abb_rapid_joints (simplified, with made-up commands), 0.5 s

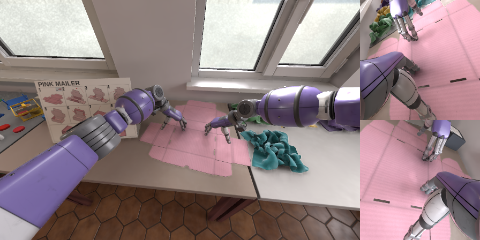R joints -57 139 51 83 118 -29 -32, 560 -188 825, -8 -11 -99, 57 81 -14, 96, tips 15 -12 123, 21 106 124, 4 106 125, -13 107 122. L joints 93 9 -61 38 83 -73 -65, 621 39 825, -2 14 -99, -9 99 14, 96, tips 15 12 123, 21 -106 124, 4 -106 125, -13 -107 122. Torso joints 420. Base. Head 0 43. Camera 174 0 1306, 73 0 -68, 0 -100 0
T_ROB_R: MoveAbsJ [-57.2,138.6,51.2,82.9,118.0,-29.5,-31.7], v10, fine, tool0;
T_ROB_R: g_MoveTo 96.0;
T_ROB_R: Set_thumb [14.9,-12.1,123.0];
T_ROB_R: Set_index [21.1,105.7,124.2];
T_ROB_R: Set_middle [4.2,105.9,125.2];
T_ROB_R: Set_ring [-12.5,106.7,121.6];
T_ROB_L: MoveAbsJ [93.4,8.5,-61.2,38.0,82.7,-72.5,-65.2], v10, fine, tool0;
T_ROB_L: g_MoveTo 96.0;
T_ROB_L: Set_thumb [15.1,12.0,123.1];
T_ROB_L: Set_index [21.1,-105.7,124.2];
T_ROB_L: Set_middle [4.0,-105.9,125.1];
T_ROB_L: Set_ring [-12.5,-106.8,121.6];
Set_torso [419.8];
Set_base [0.0,0.0,0.0];
Set_head [0.1,43.1];

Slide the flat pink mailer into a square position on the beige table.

T_ROB_R: MoveAbsJ [-57.4,138.6,50.5,84.0,117.2,-28.6,-31.5], v20, fine, tool0;
T_ROB_R: Set_thumb [14.9,-12.0,123.1];
T_ROB_R: Set_index [21.1,105.6,124.3];
T_ROB_R: Set_middle [3.9,106.3,125.3];
T_ROB_R: Set_ring [-12.6,106.7,121.6];
T_ROB_L: MoveAbsJ [91.5,12.5,-63.5,45.9,83.3,-70.7,-60.4], v80, fine, tool0;
T_ROB_L: Set_middle [4.0,-106.3,125.3];
Set_torso [421.0];
Set_base [-0.1,0.0,0.0];
